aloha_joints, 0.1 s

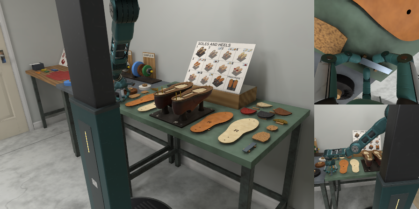R joints -71 37 41 -40 -65 -101, 310 461 6, 0 0 -100, -100 -9 0, 33, tips 0 -24 137, 21 12 137, -22 13 136. Torso joints 761. Base. Camera -533 -879 553, 61 71 -35, 74 -67 -6
[-1.235, 0.645, 0.721, -0.704, -1.143, -1.764, 0.22, 0.000, -0.024, 0.137, 0.021, 0.012, 0.137, -0.022, 0.013, 0.136, 0.761, 0.000, 0.000, 0.000]

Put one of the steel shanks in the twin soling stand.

[-1.234, 0.645, 0.721, -0.704, -1.143, -1.764, 0.17, 0.000, -0.021, 0.137, 0.017, 0.009, 0.137, -0.018, 0.011, 0.136, 0.761, 0.000, 0.000, 0.000]
